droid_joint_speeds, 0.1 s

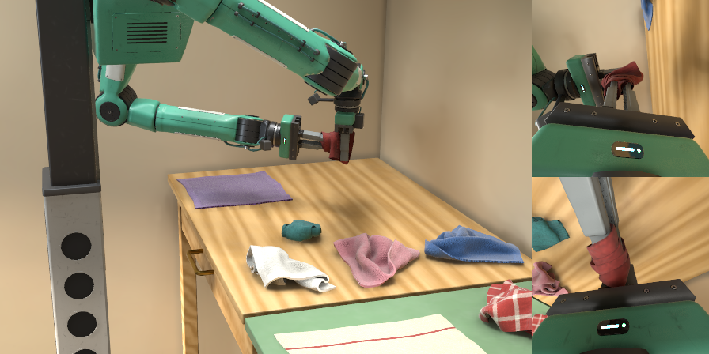R joints 59 -3 -87 60 60 -80 -87, 581 104 290, -2 -2 -100, 47 88 -3, 12. L joints -12 17 -21 101 115 -4 151, 535 124 323, 88 -46 -10, 3 27 -96, 12. Torso joints 885. Base. Camera -136 -1748 846, 25 92 -30, 97 -26 0

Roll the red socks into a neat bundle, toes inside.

[0.00, 0.00, 0.00, 0.00, 0.00, 0.00, 0.00, 0.93, -0.13, 0.03, 0.07, 0.11, 0.01, -0.03, -0.02, 0.89, 0.000, 0.000, 0.000, 0.00]
